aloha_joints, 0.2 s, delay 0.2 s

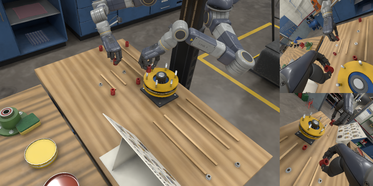R joints 53 71 -75 98 93 -75 -34, 460 -135 165, 0 0 -100, 27 96 0, 17, tips 15 30 124, 23 62 125, 6 62 125, -10 43 56, -22 42 51. L joints 44 78 -69 106 83 -76 0, 459 80 226, 1 0 -100, -53 85 0, 17, tips 15 -30 124, 24 -62 125, 6 -62 125, -10 -43 56, -22 -41 51. Torso joints 622. Base. Camera 1191 560 896, -58 -42 -70, -61 79 4
[0.773, 1.362, -1.201, 1.846, 1.448, -1.326, -0.004, 0.18, 0.015, -0.030, 0.124, 0.024, -0.062, 0.125, 0.006, -0.062, 0.125, -0.010, -0.043, 0.056, -0.022, -0.041, 0.051, 0.928, 1.244, -1.312, 1.716, 1.626, -1.314, -0.589, 0.18, 0.015, 0.030, 0.124, 0.023, 0.062, 0.125, 0.006, 0.062, 0.125, -0.010, 0.043, 0.056, -0.022, 0.042, 0.051, 0.622, 0.000, 0.000, 0.000]

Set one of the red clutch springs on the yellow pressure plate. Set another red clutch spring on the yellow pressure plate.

[0.975, 1.311, -1.199, 1.985, 1.470, -1.364, -0.024, 0.03, 0.016, -0.042, 0.121, 0.023, -0.056, 0.123, 0.006, -0.056, 0.123, -0.010, -0.044, 0.056, -0.021, -0.041, 0.051, 0.732, 1.296, -1.290, 1.801, 1.688, -1.343, -0.549, 0.02, 0.015, 0.043, 0.120, 0.023, 0.057, 0.123, 0.006, 0.056, 0.122, -0.010, 0.043, 0.056, -0.022, 0.042, 0.050, 0.622, 0.000, 0.000, 0.000]
